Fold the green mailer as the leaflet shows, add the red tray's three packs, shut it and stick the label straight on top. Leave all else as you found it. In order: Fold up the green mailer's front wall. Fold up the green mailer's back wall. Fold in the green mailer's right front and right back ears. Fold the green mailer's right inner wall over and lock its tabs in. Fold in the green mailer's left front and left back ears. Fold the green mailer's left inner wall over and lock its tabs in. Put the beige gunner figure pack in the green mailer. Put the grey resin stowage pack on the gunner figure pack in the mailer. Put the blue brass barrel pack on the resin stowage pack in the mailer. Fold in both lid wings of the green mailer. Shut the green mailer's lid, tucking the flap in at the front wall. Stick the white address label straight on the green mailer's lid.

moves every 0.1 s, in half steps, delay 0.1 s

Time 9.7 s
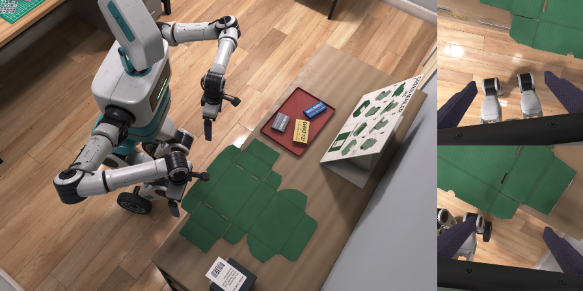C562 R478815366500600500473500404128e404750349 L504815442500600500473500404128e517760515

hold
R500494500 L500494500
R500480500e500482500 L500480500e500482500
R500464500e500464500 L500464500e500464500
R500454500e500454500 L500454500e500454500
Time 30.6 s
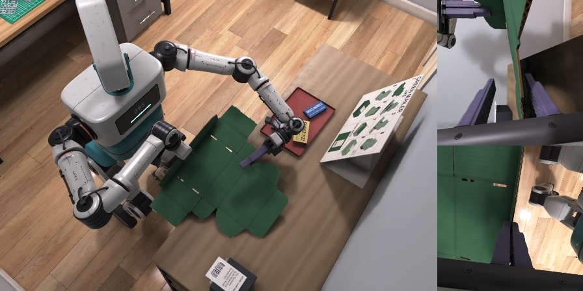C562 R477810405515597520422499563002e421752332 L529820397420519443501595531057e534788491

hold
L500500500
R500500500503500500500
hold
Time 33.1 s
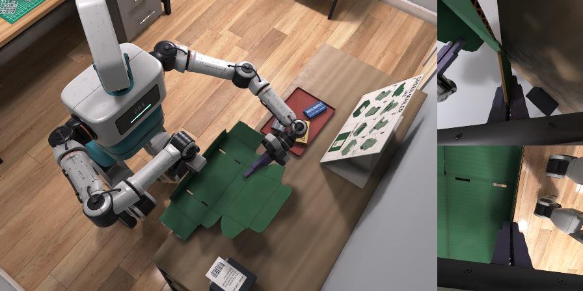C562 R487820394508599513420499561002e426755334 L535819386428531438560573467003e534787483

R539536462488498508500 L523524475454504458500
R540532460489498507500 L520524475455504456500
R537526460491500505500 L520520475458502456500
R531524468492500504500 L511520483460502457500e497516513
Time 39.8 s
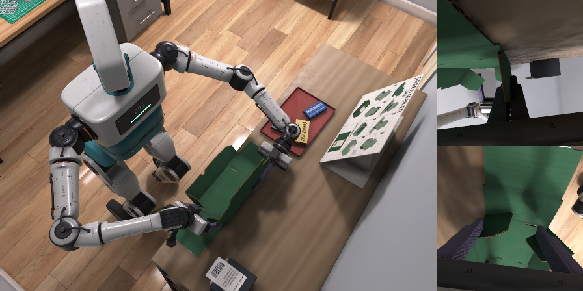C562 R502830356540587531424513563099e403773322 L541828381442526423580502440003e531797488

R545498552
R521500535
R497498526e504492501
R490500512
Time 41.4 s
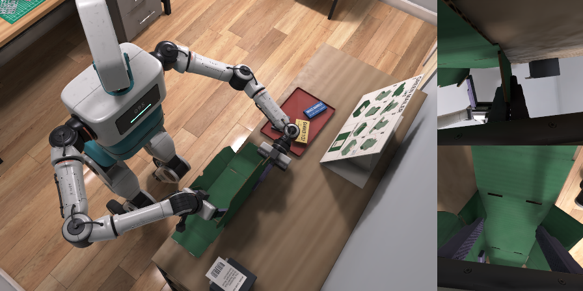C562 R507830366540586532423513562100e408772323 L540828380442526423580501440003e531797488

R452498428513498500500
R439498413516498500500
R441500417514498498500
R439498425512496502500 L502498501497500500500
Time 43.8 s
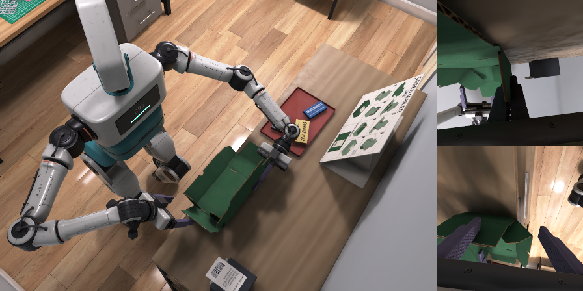C562 R478822358549583525434517573110e372772320 L540828380442526423580501440003e531798488

R535528530460524514500
R549508503475514508500
R560486479
R562476465
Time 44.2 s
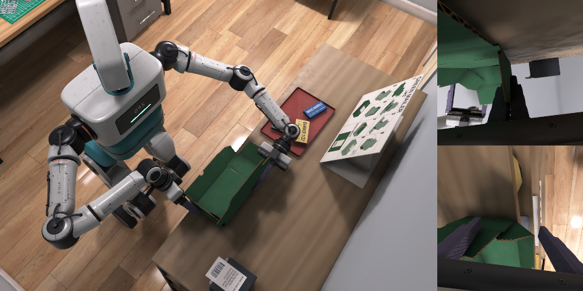C562 R485826364542591493444532576109e399765321 L541828380442526423580501440003e531797488

R556480466497498500500
R543488488487486507500 L494500501500502500500
R526496513476474517500
R497500529472474521500
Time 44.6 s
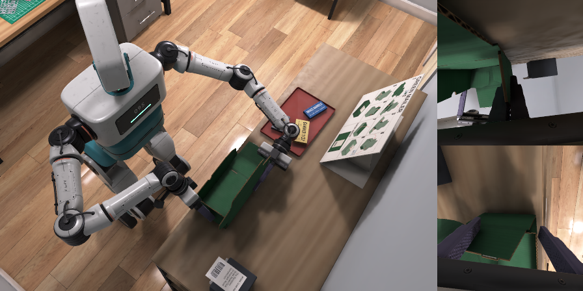C562 R496822359539592491439533572110e408763323 L541828379444526422581501442003e531797489

R474500533475480521500
R474502523486488514500
L494500498
hold
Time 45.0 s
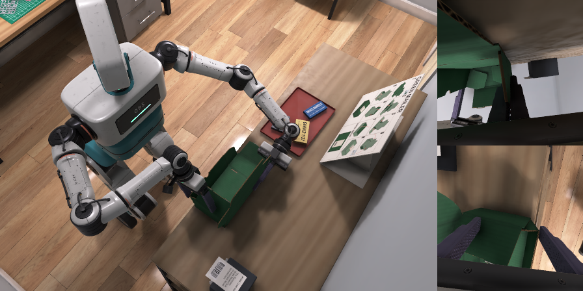C562 R494821364528594479426535557110e418758329 L541828380443526422581501441003e531797488

hold
R499504504502498501460
R499504504502498501460
R497504503502498501460
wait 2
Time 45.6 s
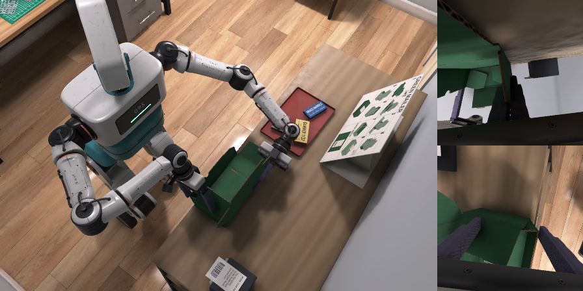C562 R494821364528594479426535557099e418757329 L541828380443526422581501441003e531797488

R499504504502498501460
R497506503502498504469
hold
hold
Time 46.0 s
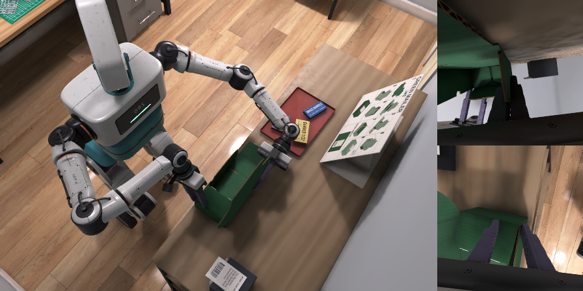C562 R493822364527594479425534557042e419757329 L541828380443526422581501441003e531797488

hold
R500506503501484498500
R498508506501460498500
R495510509502442501500e465510482
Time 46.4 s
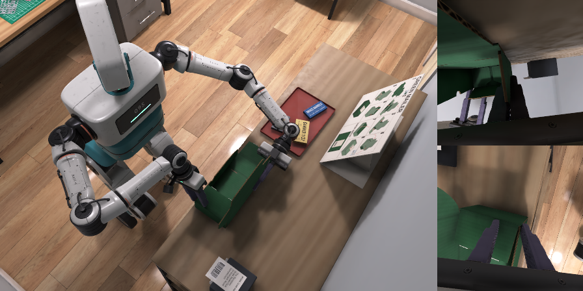C562 R493822365529594482421534550042e418758328 L541828380443526422581501441003e531797489

R494512508501436506500e467510484
R494512508501436508500
R495512506503436513500
R495520503501442521500
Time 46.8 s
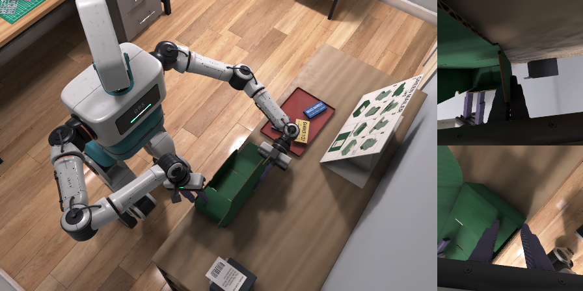C562 R492823366530595496405530509041e411760325 L541828380443526422581501441003e531797489

R493532502498450534500
R493536502492452535500
R493536497487448526500
R496530492483446512500
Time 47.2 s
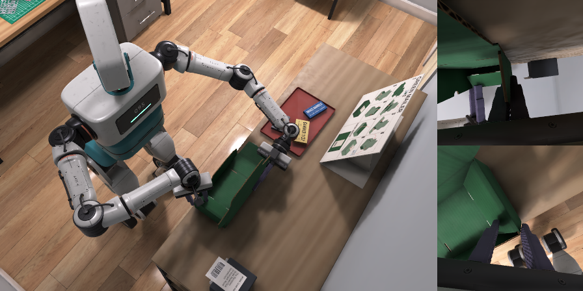C562 R492827367510599500405510471041e419761328 L541828380443526422581501441003e531797489

R503520490477446500500
R509512489472448487500
R516508490468456476500
R524506483463466470500
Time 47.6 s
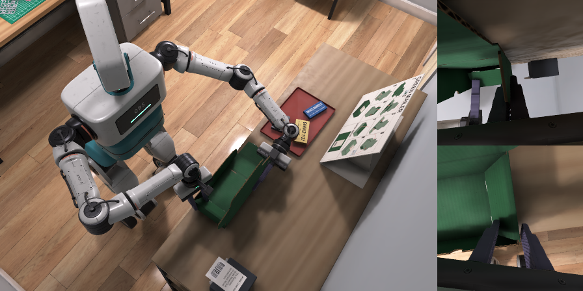C562 R494830365517598486424504435040e422761330 L541828380443526422581501441003e531798489

R532506477459474465500
R538504472459482459500
R541504469460490455500
R545506467458494453500
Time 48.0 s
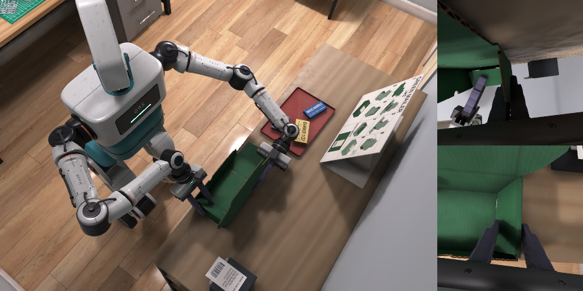C562 R501831360547581464437502422041e420760329 L541828380443526422581501441003e531798489

R548514466459496452500
R545516470469498459500
R541512471482500475500
R532506477489500488500
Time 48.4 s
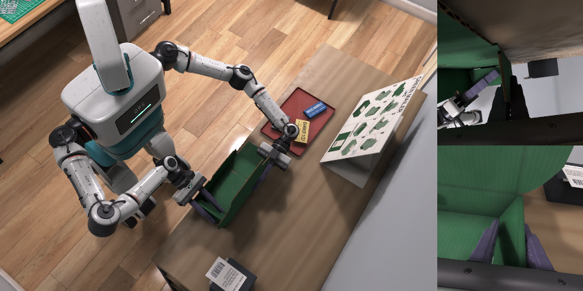C562 R510834353569551448440500420040e425769331 L541828380443526422581501441003e531798489

R516504487495500496500
hold
R501502496500502500497
R500502497500502500496
hold
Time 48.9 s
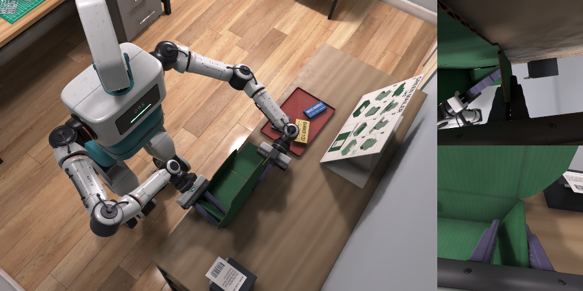C562 R514834351571547447440501420040e426771332 L541828380443526422581501441003e531798489

hold
hold
hold
hold
R500500497499502502490
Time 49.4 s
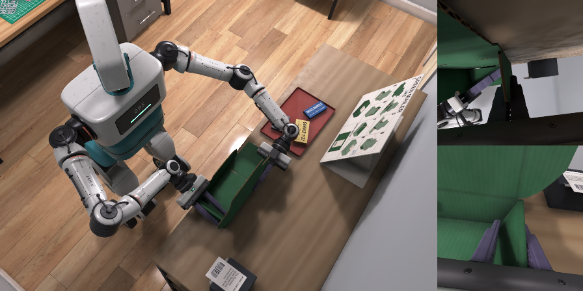C562 R513834351571547447440501420037e426771331 L541828380443526422581501441003e531798489

R500500497499502502490
R503500497497502500490
R503500497497502500490
R503500497499502502490
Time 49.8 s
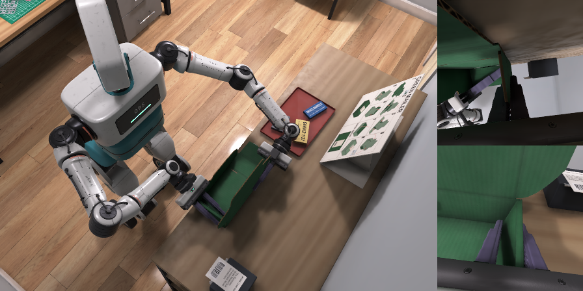C562 R513834351571547448441501420028e425771331 L541828380443526422581501441003e531797488

R503500497499504502490
R501500496499502502490
R502500491497502503490
R500500487497500503490
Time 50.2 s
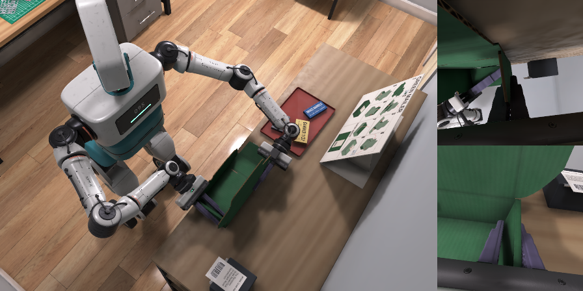C562 R513834351572547448441502419024e424771331 L541828380443526422581501441003e531797489

R499502482499500502490
R498502483499502502490
R499502489497502503491
R501502493497504503492
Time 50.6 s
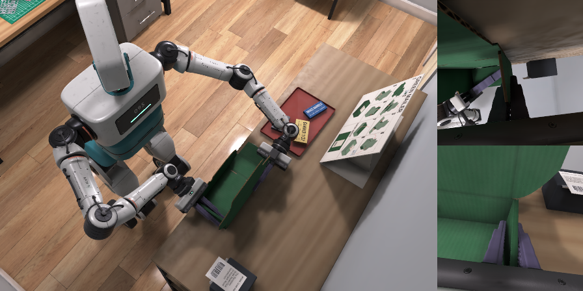C562 R513834349573546450442502418016e422770329 L541828379444526421582500442003e531798489

R501502493497504503493
R501504496499502502495
R501504496500502503495
R503504497500504503495
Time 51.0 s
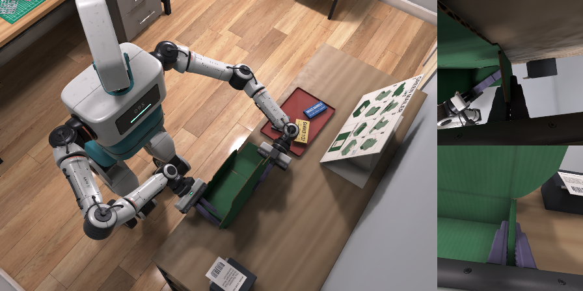C562 R513834348573546449443501418009e422770329 L541828380444526421582500442003e531798489

hold
hold
L493500502502504501521
hold
hold
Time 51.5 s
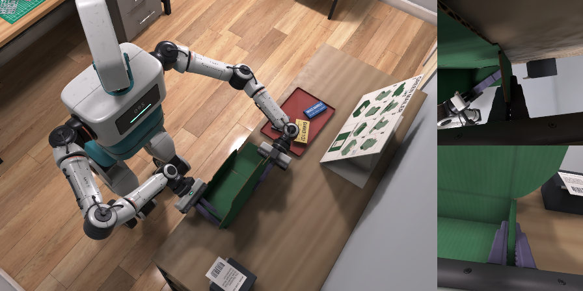C562 R513834348573546449443500418009e422770329 L541828380444526421582500442003e531798489

hold
R501504498
hold
L512494517
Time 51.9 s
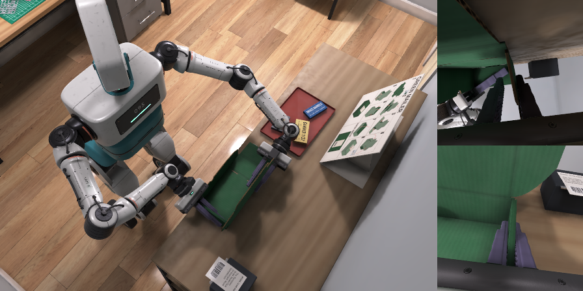C562 R513834348572546449442500419009e422770329 L541828380443526422581501441024e531797489

L538482549
L558472575
L562470583500498500500
L545472575498500493500
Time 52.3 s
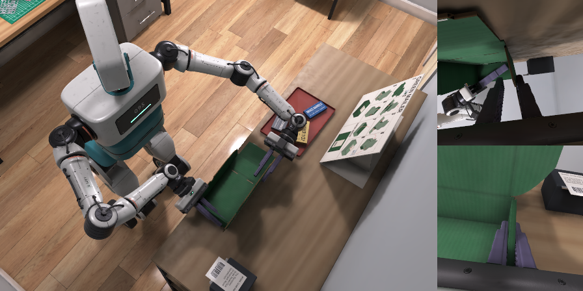C562 R513834348572547449442500418009e422770329 L549823391443526422581501441024e532795492

L519472562495502481500
L491470549492502465500e497470587
L467468538489504450500
L453470526488508444500
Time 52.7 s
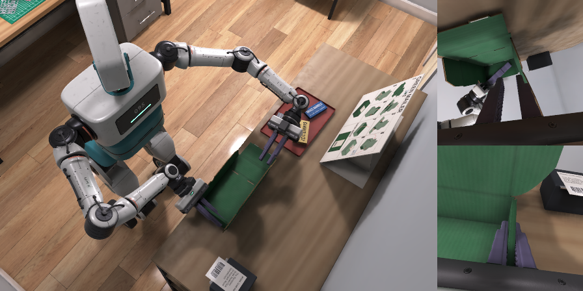C562 R513834348572546448441500419009e423770330 L552817404448533421579482441024e532790506

L453474516488510444500
L459480500487516446500
L464490484490526448500
L469496475492530450500
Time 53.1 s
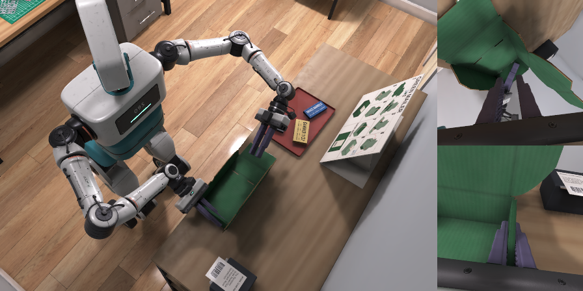C562 R513834348572547448441500419009e423770330 L542812407458546422557447438024e529784521

L471496469490530451500
L472498467490530451500
L474500469492532450500
L474500469492532450500
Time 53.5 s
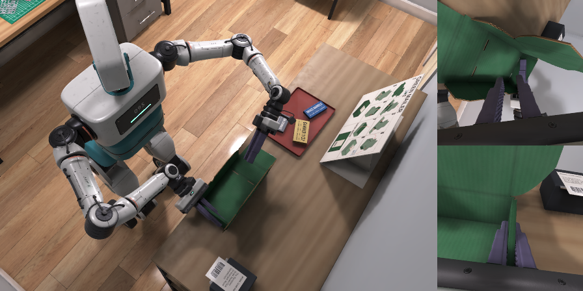C562 R513834348572547448441500419009e423770330 L535811399460558429511426433024e531783515

L474498469490530451500e509486476
L475498467490530451500
L475498467492530450500
L475500467492530450500
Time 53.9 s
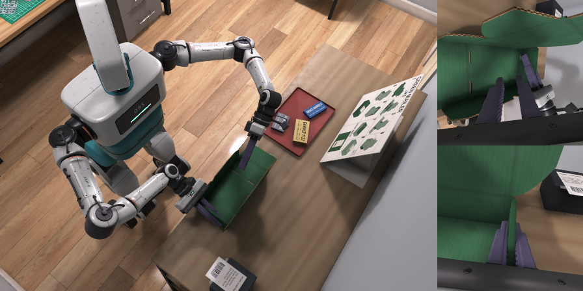C562 R513834348572547448441500419009e423770330 L530811393467566433473425440024e533781510

L476498466490528451500
L476498460495524455500
L474502453502516463500
L469508439510506475500
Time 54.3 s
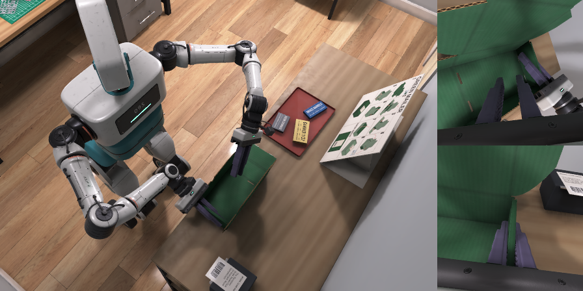C562 R513834348572547448441500419009e423770330 L524811385479573435437439452024e534779503

L465512426520494485500
L462514416525484492500
L462516413525480494500
L461518415525478494500
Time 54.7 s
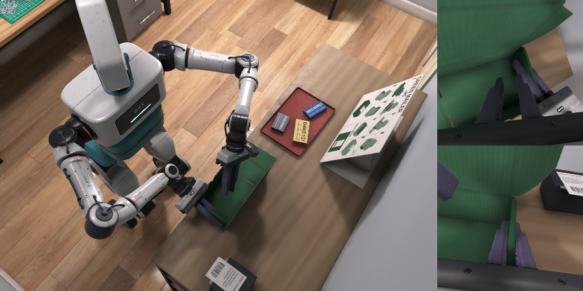C562 R513834348572547448441500419009e423770330 L516813368490584446434454441024e535773481

L461516415525478494500
L469512434521484496500
L485506470
L498500496500498500500
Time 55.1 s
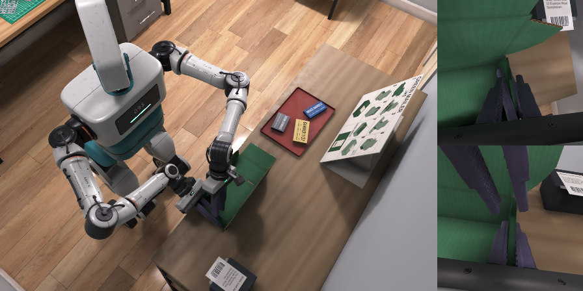C562 R513834348572547448441500419009e423770330 L509816352499592461441468426024e525766453

L502500501
hold
hold
R500502500502500501507 L500500500500500500497
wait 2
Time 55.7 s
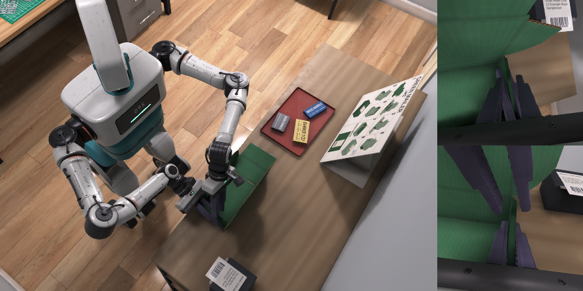C562 R513834348572547448441500419009e423770330 L509816352500592460442467426024e524766452

hold
hold
L500502500500500500497
hold
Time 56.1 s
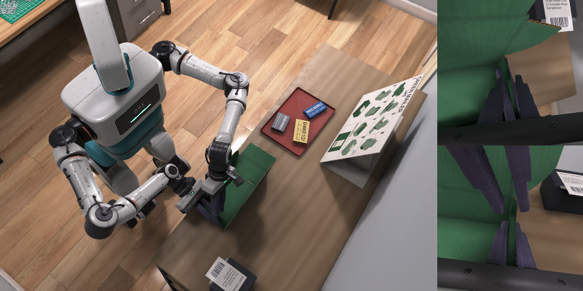C562 R513834348572547448441500419009e423770330 L509816352500592460442467426018e524766452

L503500500500500500497
L501500498
L500500500500500500497
hold
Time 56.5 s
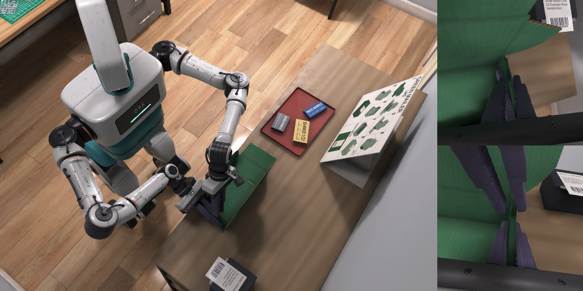C562 R513834348572547448441500419009e423770330 L509816352500592460442467426015e524766452

L500500500500500500497
hold
L500500500500500500497
hold
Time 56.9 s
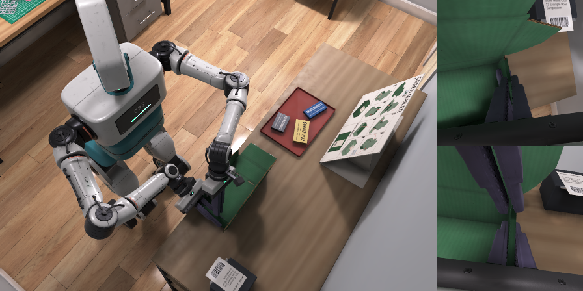C562 R513834348572547448441500419009e423770330 L509816352500592460442467426008e524766452

hold
L501502498
L498510496
L495520491
L496526492
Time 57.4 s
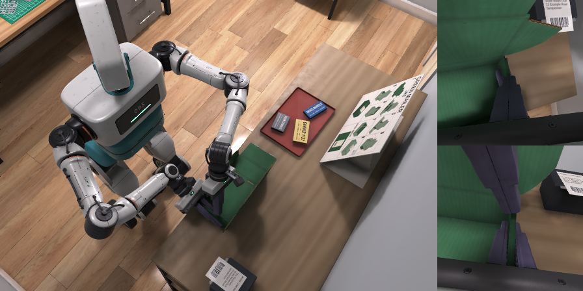C562 R513834348572547448441500419009e423770330 L509817352500592460442467426000e524766452

L498530496
L500532500
L500544500
L500556500
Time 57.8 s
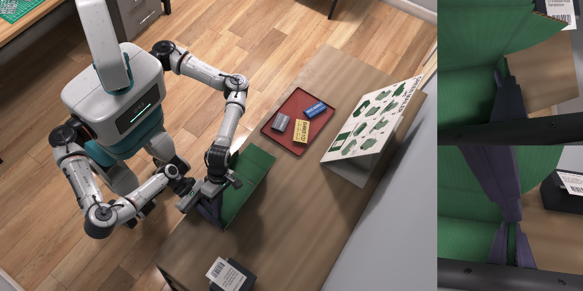C562 R513834348572547448441500419009e422770329 L508820351500591458442466426000e524769452

L500568500e498522499
L500570500
R502502501
R504506495502500501500 L504506495502500501500
